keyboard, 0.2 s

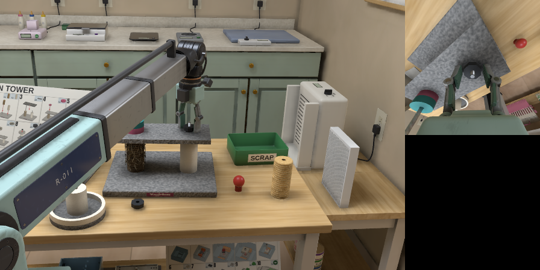R -25 507 1253, 0 100 0, 84 0 -55, 45. Base. Camera 1405, 1 39 92, 100 -3 0

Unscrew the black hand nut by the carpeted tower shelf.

> x1
